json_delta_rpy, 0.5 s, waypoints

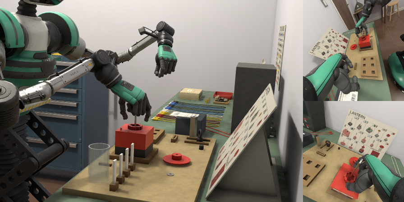R 472 -49 149, 1 32 -95, 100 -1 1, 36, tips 15 12 124, 15 82 125, 7 43 69, -10 42 60, -22 40 55. L 466 283 236, -15 -8 -99, -45 89 0, 16, tips 17 -25 107, 17 -69 108, 6 -44 74, -10 -40 66, -21 -39 60. Base. Camera 800 -1215 438, -23 95 -19, 97 24 4

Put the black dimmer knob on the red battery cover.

{"right": {"position": {"x": 1.4, "y": 12.3, "z": 185.4}, "rotation": {"roll": 0.5, "pitch": 0.0, "yaw": -1.6}, "grip": 0.35, "thumb": {"thumb_x": -0.9, "thumb_y": 0.9, "thumb_z": 0.0}, "index": {"index_x": 0.0, "index_y": -0.5, "index_z": 0.5}, "middle": {"middle_x": 0.0, "middle_y": 0.0, "middle_z": 4.6}, "ring": {"ring_x": 0.2, "ring_y": -1.1, "ring_z": 6.5}, "little": {"little_x": 0.5, "little_y": -0.8, "little_z": 4.2}}, "left": {"position": {"x": -0.1, "y": 0.3, "z": 0.1}, "thumb": {"thumb_x": 0.1, "thumb_y": 0.3, "thumb_z": 0.7}, "index": {"index_x": -0.2, "index_y": 0.8, "index_z": -0.1}, "middle": {"middle_x": 0.0, "middle_y": 0.0, "middle_z": 0.1}, "ring": {"ring_x": 0.0, "ring_y": 0.0, "ring_z": 0.2}, "little": {"little_x": 0.5, "little_y": -0.1, "little_z": -0.4}}, "base": {"forward": -0.1, "left": 0.0, "turn_left": 0.0}}
